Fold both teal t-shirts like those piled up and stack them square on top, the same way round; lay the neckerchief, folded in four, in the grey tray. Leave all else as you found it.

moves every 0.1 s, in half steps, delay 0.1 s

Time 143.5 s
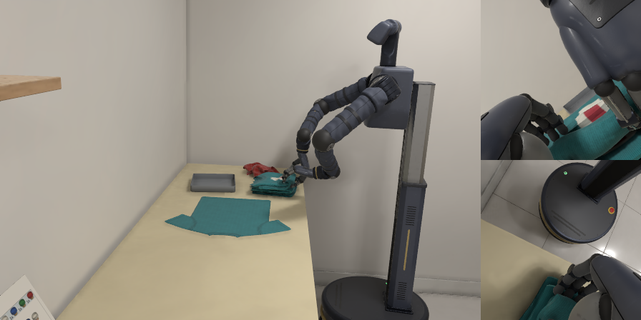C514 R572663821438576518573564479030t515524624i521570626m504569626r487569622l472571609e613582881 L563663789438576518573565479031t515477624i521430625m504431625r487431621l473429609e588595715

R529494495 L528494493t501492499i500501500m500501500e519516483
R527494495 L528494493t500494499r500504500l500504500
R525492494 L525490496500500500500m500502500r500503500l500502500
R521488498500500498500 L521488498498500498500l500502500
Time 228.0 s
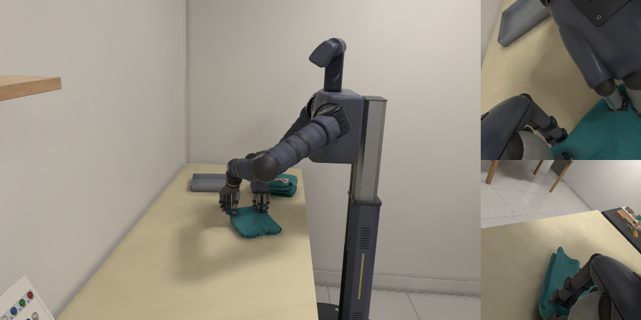C514 R530668708505599485528484405006t514530625i522550626m504552625r487548622l473549609e554630807 L497668699504599485528484405005t514467624i520447626m504446627r488453622l473451609e523597609

R492448497502500500500 L494450497
R490446496504500501500 L489446496504500501500
R487446496506500501500 L485446495506500501500
R483446495508500503500 L483446495506498501500
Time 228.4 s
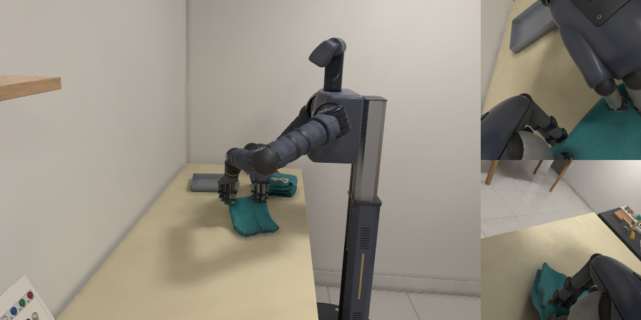C514 R528656708504599487528486405006t514530625i522550626m504551625r488548622l473549609e550627806 L495656698504599487528486405005t514467624i520447626m504446627r488453622l473451609e522591607

R478446496508500503500 L478446496508498501500
R476446498510500502500 L476446498510500504500
R476446500510500502500 L476446498511500504500
R478448500510498504500 L478448498510498502500
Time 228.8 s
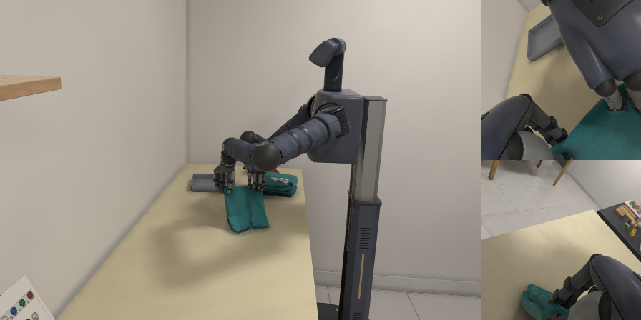C514 R523644707502600493529493404006t514530625i522550626m504551625r488548622l473549609e541622803 L491644698502600493529493404005t514466624i520447626m504446627r488453622l473451609e523587604

R479450502511498504500 L478450500510498504500
R481454505511498504500 L479454502510498504500
R481456505510498502500 L481456503511498504500
R481460507510498502500 L481460503511498504500i499522491e501482494
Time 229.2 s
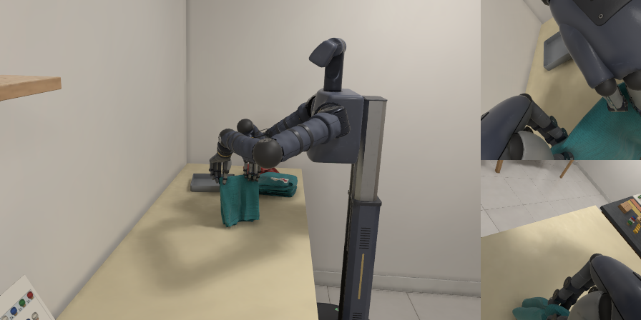C514 R518634708499600501530501405006t514530625i522550626m504551625r488548622l473549609e532616799 L486634698500600501530501405005t514466624i520447626m504446627r488453622l473451609e523583602

R481464507511498504500 L483464503510498502500e501486494
R485468505510498504500 L485468503508496501500e501490496
R487472506508498503500 L487474504508496503500e503496496
R491482505506498503500t505536485 L491482503506498503500m501513494
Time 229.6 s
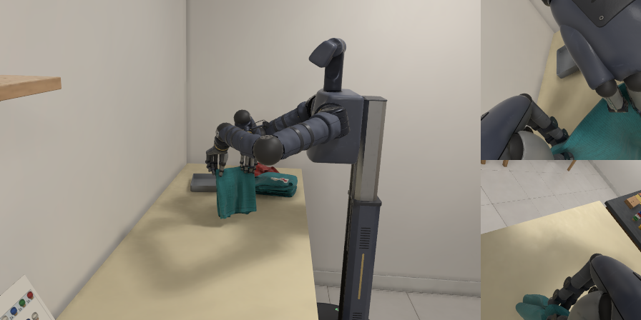C514 R514626710497600508532509406005t514530625i522550626m504551625r488548622l473549609e526610796 L482626699497600508532508406005t514467624i521448626m504446627r488453622l473451609e524580601

hold
L500500500
Lt505467486
hold
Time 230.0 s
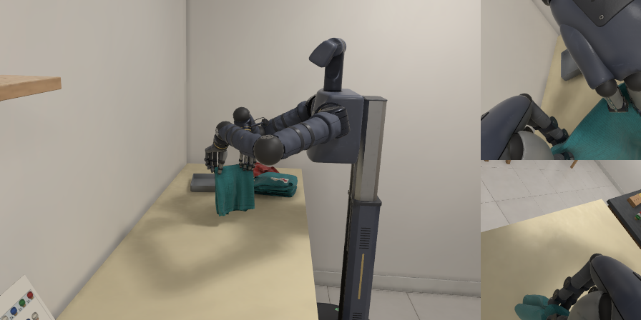C514 R513625710496599510532511406005t514530625i522550626m504551625r488548622l473549609e524607795 L481625699497599509533510406005t514467624i521448626m505446627r488453622l473451609e524580600

hold
hold
L502500500
hold
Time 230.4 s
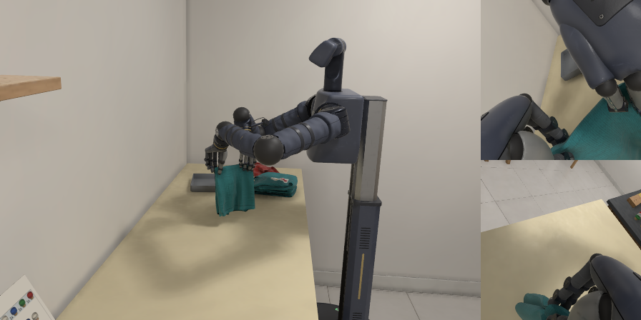C514 R513625710496599510532511406005t514530625i522550626m504551625r488548622l473549609e524607795 L481625699497599509533510406005t514467624i521448626m505446627r488453622l473451609e524580600

hold
hold
R500494500 L500494500
R500482500e500480502 L500482500e500482500
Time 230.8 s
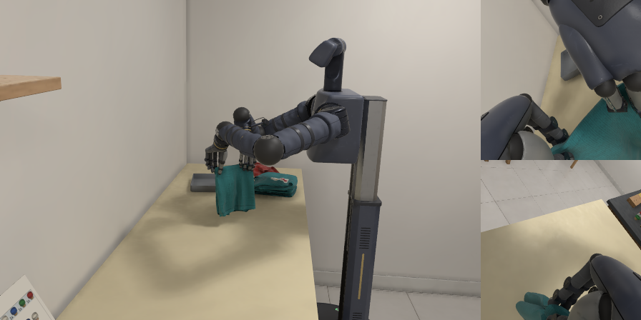C514 R513625710496599510532511406005t514530625i522550626m504551625r488548622l473549609e524607795 L482625700497599509533510406005t514467624i521448626m505446627r488453622l473451609e524580600

R500466500e500464502 L502466500e500464500
R502454500e500454502 L502454500e500454500
R502446500e496452499 L502446500e500452500
R500448500e498454500 L500448500e500454500
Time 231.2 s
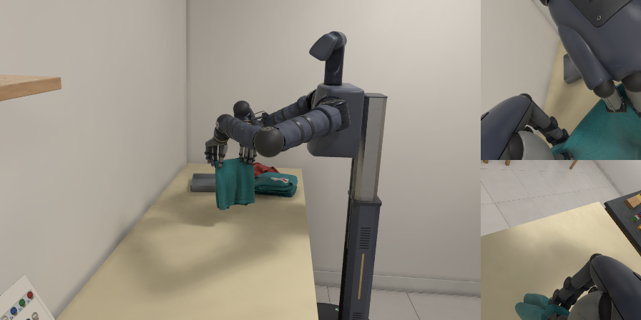C514 R513616710496599510532511406005t514530625i522550626m504551625r488548622l473549609e524601796 L482616700496599509533510406005t514467624i521448626m505446627r488453622l473451609e524574600

R500454500e500456500 L500454500e500456500
R500458500e500456502 L500458500e500458500
R502460500e500458502 L500460500e500460500
R502466502e502464502 L500464500e500462500
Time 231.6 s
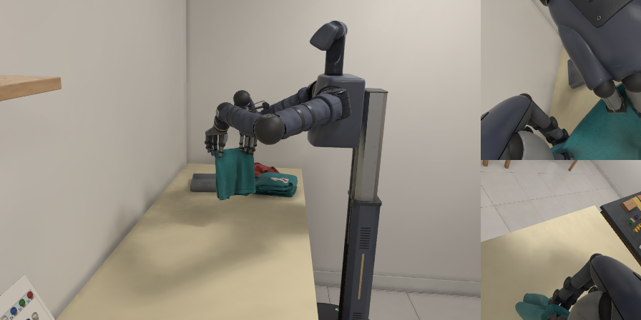C514 R513606710496599510532511406005t514530625i522550626m504551625r488548622l473549609e523590795 L482606700497599509533510406005t514467624i521448626m505446627r488453622l473451609e524564600

R500476500e506472503 L500476500e502468500
R500492500
hold
hold
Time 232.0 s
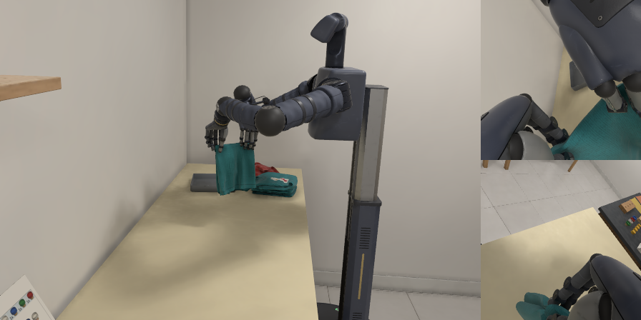C514 R513602710496599510532511406005t514530625i522550626m504551625r488548622l473549609e524584796 L482602700497600509533510406005t514467624i521448626m505446627r488453622l473451609e524557600

hold
hold
hold
hold
hold
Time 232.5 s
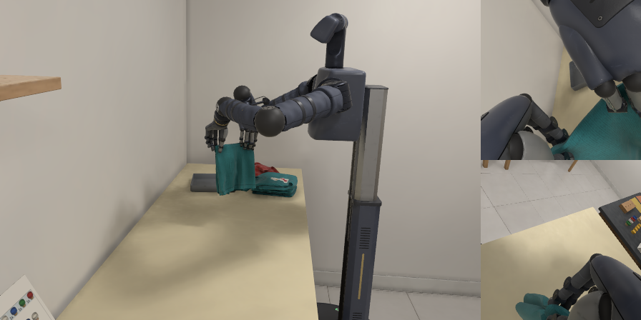C514 R513602710496599510532511406005t514530625i522550626m504551625r488548622l473549609e524585796 L482602700497599509533510406005t514467624i521448626m505446627r488453622l473451609e524558600

hold
hold
hold
hold
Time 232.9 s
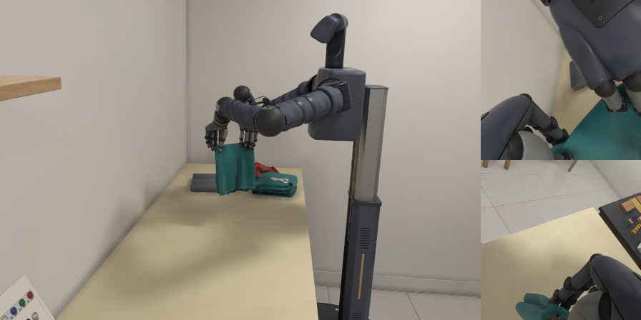C514 R513602710496599510532511406005t514530625i522550626m504551625r488548622l473549609e524585796 L482602700497599509533510406005t514467624i521448626m505446627r488453622l473451609e524558600

R497498506502494500500 L500498500504494501500
R492498513504486501500 L496498497506488501500
R487498516506482501500 L495500495506484503500
R485500518508480503500 L495500495506480503500
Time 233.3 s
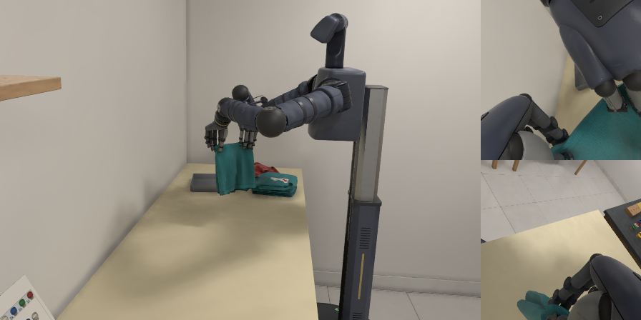C514 R512602712495599511538512409005t514530625i522550626m504551625r488548622l473549609e524584796 L481602699495599512538513408005t514467624i521448626m505446627r488453622l473451609e525558599

R485498518507478505500 L497498495508476503500
R482498521509476506500 L496498497509476506500
R480498523509474506500 L496500497509474506500
R478498523509474506500 L497500495507472505500
